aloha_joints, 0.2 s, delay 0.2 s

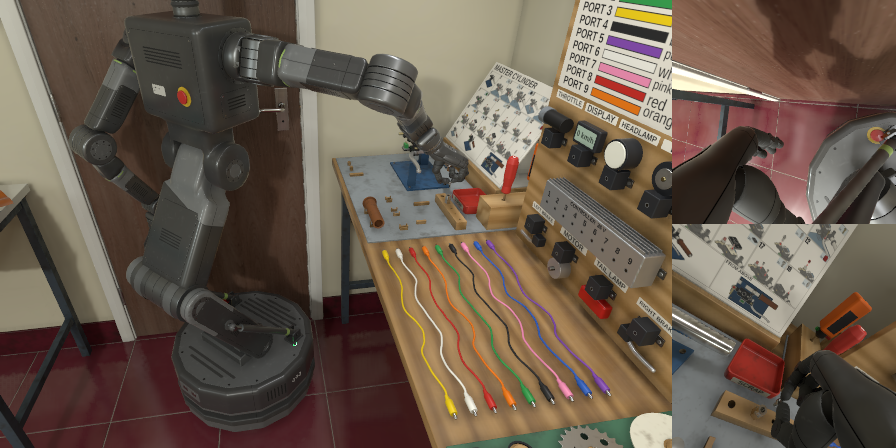R joints 74 93 -107 107 29 -55 99, 343 -587 914, 6 -7 -100, 59 -80 9, 0, tips 18 36 106, 19 54 107, 7 44 65, -10 42 58, -22 41 52. L joints -44 7 1 76 4 -39 89, -70 258 531, -11 -55 -83, 5 -84 54, 96, tips 15 12 123, 21 -106 124, 4 -106 125, -13 -107 122, -28 -104 102. Torso joints 384. Base. Camera -740 -973 1484, 68 50 -54, 59 -81 0
[-0.769, 0.114, 0.024, 1.332, 0.062, -0.686, 1.557, 1.00, 0.015, 0.012, 0.123, 0.021, -0.106, 0.124, 0.004, -0.106, 0.125, -0.013, -0.107, 0.122, -0.028, -0.104, 0.102, 1.299, 1.627, -1.869, 1.873, 0.508, -0.952, 1.735, 0.00, 0.018, 0.036, 0.106, 0.019, 0.054, 0.107, 0.007, 0.044, 0.065, -0.010, 0.042, 0.058, -0.022, 0.041, 0.052, 0.384, 0.000, 0.000, 0.000]

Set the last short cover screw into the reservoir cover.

[-0.769, 0.113, 0.024, 1.332, 0.061, -0.685, 1.558, 1.00, 0.015, 0.012, 0.123, 0.021, -0.106, 0.124, 0.004, -0.106, 0.125, -0.013, -0.107, 0.122, -0.028, -0.104, 0.102, 1.386, 1.469, -1.798, 1.909, 0.607, -1.154, 1.679, 0.00, 0.018, 0.039, 0.104, 0.020, 0.051, 0.106, 0.007, 0.044, 0.064, -0.010, 0.042, 0.058, -0.021, 0.041, 0.052, 0.384, 0.000, 0.000, 0.000]
